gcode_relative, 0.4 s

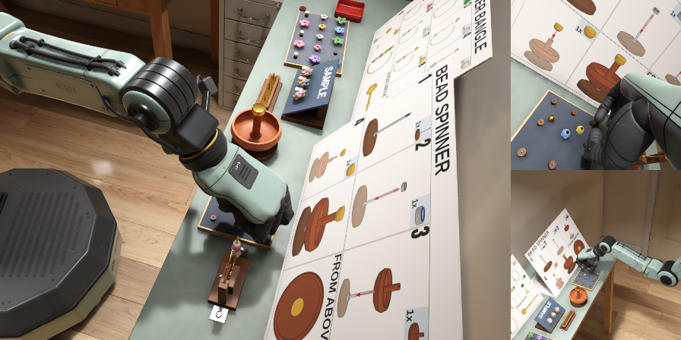R 689 -282 42, 0 0 -100, 91 -41 0, 4, tips 22 39 129, 24 73 131, 8 52 89, -13 48 80. Camera 641 -599 598, 9 60 -80, 100 -4 8

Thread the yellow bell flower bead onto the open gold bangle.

G91 G1 X1.9 Y5.9 Z-9.2 A0.0 B0.0 C0.0 S4.3
